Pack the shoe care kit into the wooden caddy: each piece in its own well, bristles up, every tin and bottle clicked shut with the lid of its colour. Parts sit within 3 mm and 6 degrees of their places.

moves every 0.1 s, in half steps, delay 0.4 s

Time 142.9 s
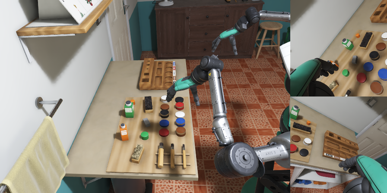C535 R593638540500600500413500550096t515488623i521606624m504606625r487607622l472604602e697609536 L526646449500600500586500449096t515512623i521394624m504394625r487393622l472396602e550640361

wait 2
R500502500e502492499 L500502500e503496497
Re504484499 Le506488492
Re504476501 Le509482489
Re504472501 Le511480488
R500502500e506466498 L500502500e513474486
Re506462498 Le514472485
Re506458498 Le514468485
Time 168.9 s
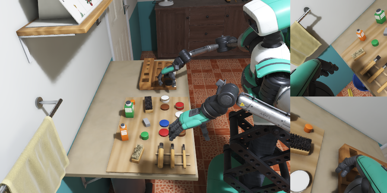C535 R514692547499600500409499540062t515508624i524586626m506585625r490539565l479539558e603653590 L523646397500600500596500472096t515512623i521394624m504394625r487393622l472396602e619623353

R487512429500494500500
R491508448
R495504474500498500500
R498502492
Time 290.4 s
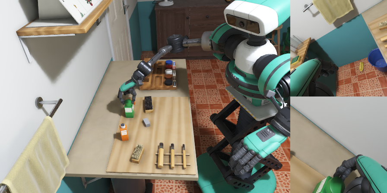C535 R459686505498600500400498508031t515523624i524569625m506569625r490542556l478542551e531638575 L564646367499600501597501523096t515512623i521394624m504394626r488393622l472396602e642661374

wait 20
R505494509499500498500
R508470521500500500500
R512458549498500501500
R522458573498500499500
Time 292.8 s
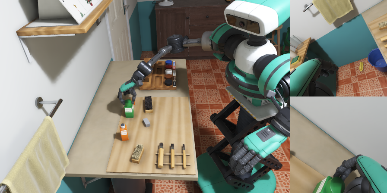C535 R459686505498600500400498508031t515523624i524568625m506569624r490542556l478542551e531638575 L564646367499600501597501523096t515512623i521394624m504394626r488393622l472396602e642661374

R527462590497500497500e550470571
R528466594497500497500
R526470596495500497500
R526474596497500497500
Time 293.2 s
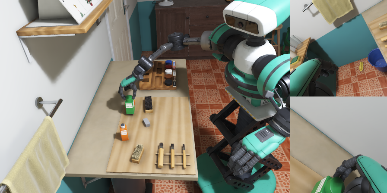C535 R461679514499600499400499509031t515523624i524569625m507569625r490542556l478542551e536635584 L563646367499600501597501523096t515512623i521394624m504394626r488393622l472396602e642661373

R527478598497500497500
R529482598496500495500
R529488598496500495500
R527492598497500497500
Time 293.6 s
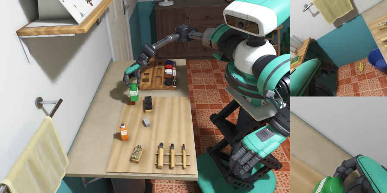C535 R467673534501600496400501509031t515523624i524569625m507569625r490542556l478542551e549629598 L563646367499600501597501523096t515512623i521394624m504394626r488393622l472396602e642661373

R527496598497500497500
R527500598497500497500
R528504594497500497500
R526504588497500497500
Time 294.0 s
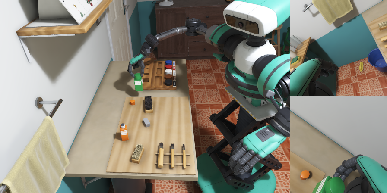C535 R473671555504600493400504509031t515523624i524569625m507569625r490542556l478542551e566624607 L564646367499600501597501523096t515512623i521394624m504394626r488393622l472396602e642661373

R518502570
R513500550498502499500
R507500525
R502500508
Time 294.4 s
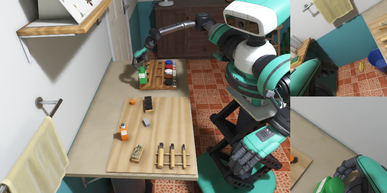C535 R479671575506599491401507508031t515523624i524569625m507569625r490542556l478542551e579619611 L564646367499600501597501523096t515512623i521394624m504394626r488393622l472396602e642661373

hold
hold
hold
hold
